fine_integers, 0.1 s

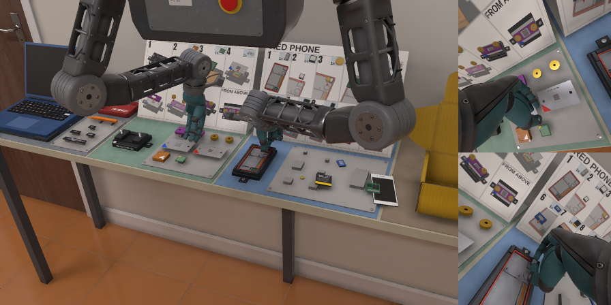R 203 -26 22, 4 0 -100, 100 -4 4, 2, tips 17 34 106, 18 57 108, 6 44 63, -10 42 56. L 153 193 54, -64 0 -77, -75 -24 62, 15, tips 15 -32 124, 21 -62 126, 4 -62 125, -12 -63 122. Camera -881 -403 743, 77 36 -54, 38 -92 -7
20260,-2572,2187,22394,21570,407,226,1748,3370,10633,1834,5744,10808,629,4449,6328,-995,4230,5573,15328,19302,5403,20653,-16154,-7461,1503,1491,-3176,12403,2103,-6194,12553,409,-6166,12498,-1249,-6275,12174

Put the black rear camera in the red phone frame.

20277,-2618,1958,22424,21547,415,53,1771,3973,10309,1932,5056,10412,630,4452,6320,-993,4233,5565,15338,19297,5404,20653,-16154,-7459,1502,1467,-3109,12377,2099,-6191,12477,410,-6183,12506,-1250,-6237,12176
